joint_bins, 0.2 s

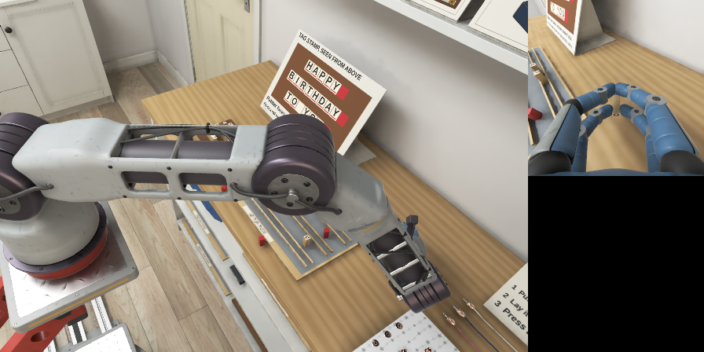R joints 38 78 66 72 66 -50, 872 -250 69, 55 67 -49, 77 -64 0, 0, tips 18 -6 145, 18 5 145, -18 12 146, -18 -12 146. Torso joints 540. Base. Camera 294 -554 834, 38 59 -72, 85 -53 1

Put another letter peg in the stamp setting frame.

119 105 144 103 100 152 0 128 128 128 128 128 128 128 128 128 128 128 128 128 128 128 128
